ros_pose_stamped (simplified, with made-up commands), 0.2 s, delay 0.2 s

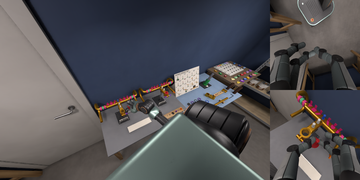R 468 -246 1054, 69 20 -70, 52 -80 28, 13, tips 0 -6 144, 12 34 147, -12 15 149. L 192 268 943, -2 -2 -100, -81 58 0, 8, tips 0 6 144, 12 -33 146, -12 -5 145. Base. Head -38 47. Camera 113 -49 1693, 54 -42 -73, -61 -79 0
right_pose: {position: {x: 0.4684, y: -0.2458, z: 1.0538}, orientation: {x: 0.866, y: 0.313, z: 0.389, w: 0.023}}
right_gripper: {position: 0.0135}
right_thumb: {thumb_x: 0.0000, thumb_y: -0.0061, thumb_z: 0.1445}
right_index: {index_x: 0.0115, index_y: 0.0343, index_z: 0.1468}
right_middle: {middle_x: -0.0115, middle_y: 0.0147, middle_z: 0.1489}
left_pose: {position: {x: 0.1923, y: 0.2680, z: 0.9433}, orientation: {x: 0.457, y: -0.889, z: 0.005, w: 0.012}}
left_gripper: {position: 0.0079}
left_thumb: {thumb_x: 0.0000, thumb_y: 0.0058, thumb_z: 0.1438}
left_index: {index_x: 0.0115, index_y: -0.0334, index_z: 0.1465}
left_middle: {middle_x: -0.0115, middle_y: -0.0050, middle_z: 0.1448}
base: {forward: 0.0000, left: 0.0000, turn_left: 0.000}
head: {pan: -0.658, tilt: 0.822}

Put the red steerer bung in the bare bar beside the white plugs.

right_pose: {position: {x: 0.4833, y: -0.2028, z: 1.0563}, orientation: {x: 0.758, y: 0.460, z: 0.458, w: 0.061}}
right_gripper: {position: 0.0003}
right_thumb: {thumb_x: 0.0000, thumb_y: 0.0002, thumb_z: 0.1423}
right_index: {index_x: 0.0115, index_y: 0.0343, index_z: 0.1469}
right_middle: {middle_x: -0.0115, middle_y: 0.0059, middle_z: 0.1459}
left_pose: {position: {x: 0.1924, y: 0.2685, z: 0.9432}, orientation: {x: 0.457, y: -0.889, z: 0.006, w: 0.012}}
left_gripper: {position: 0.0069}
left_thumb: {thumb_x: 0.0000, thumb_y: 0.0053, thumb_z: 0.1436}
left_index: {index_x: 0.0115, index_y: -0.0330, index_z: 0.1464}
left_middle: {middle_x: -0.0115, middle_y: -0.0045, middle_z: 0.1446}
base: {forward: 0.0000, left: -0.0001, turn_left: 0.000}
